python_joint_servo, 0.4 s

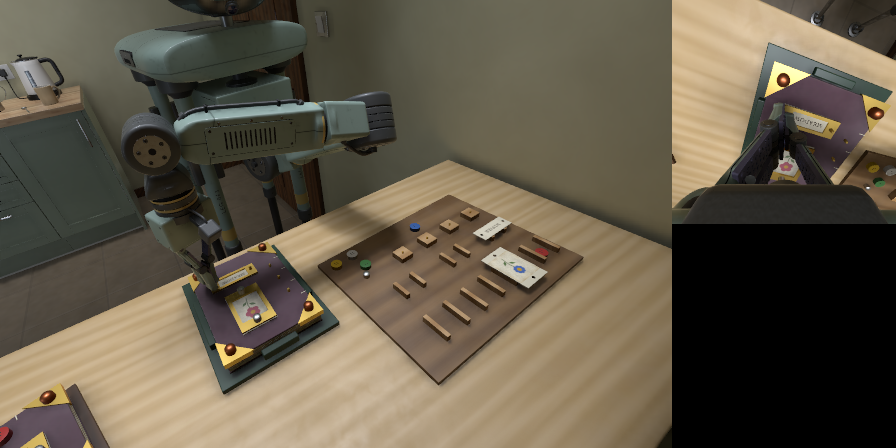R joints -14 111 72 112 -117 -98 65, 507 -303 926, 0 -1 -100, -21 98 -1, 0. Torso joints 545. Base. Camera 1003 -375 1324, -66 48 -58, 64 76 -10
arm.servo_j([-0.249, 1.942, 1.249, 1.948, -2.035, -1.708, 1.134])
arm.gripper.move(0.000)
torso.move(0.545)
base.move(0.000, 0.000, 0.000)

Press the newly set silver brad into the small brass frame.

arm.servo_j([-0.246, 1.944, 1.238, 1.939, -2.046, -1.723, 1.134])
torso.move(0.544)
